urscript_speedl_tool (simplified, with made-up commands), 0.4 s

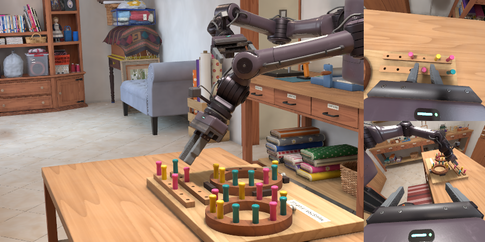R 180 154 1876, 24 40 -88, -97 5 -24, 110. L 2 362 1397, -59 78 -20, -32 0 95, 28. Camera 1303, -1 19 98, 100 3 0

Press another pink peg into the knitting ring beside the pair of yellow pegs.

right: speedl(in_tool([0.000, 0.000, 0.000, 0.00, 0.00, 0.00]), a=5)
right: rq_move(0)
left: speedl(in_tool([-0.027, 0.001, 0.036, 0.00, 0.00, 0.00]), a=5)
left: rq_move(189)
